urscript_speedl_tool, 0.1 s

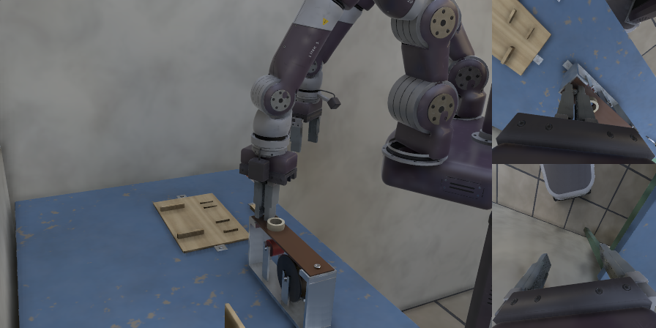R 178 444 1309, 0 100 0, -56 0 -83, 94. L 48 421 828, -2 100 -1, 85 1 -53, 10. Base. Camera 550, 1 37 93, 100 -3 0

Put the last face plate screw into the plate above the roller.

speedl(in_tool([0.000, 0.000, 0.000, 0.00, 0.00, 0.00]), a=5) # right
rq_move(0) # right
speedl(in_tool([-0.002, -0.004, 0.000, 0.02, 0.04, 2.02]), a=5) # left
rq_move(241) # left
set_base([0.000, 0.000, 0.00])
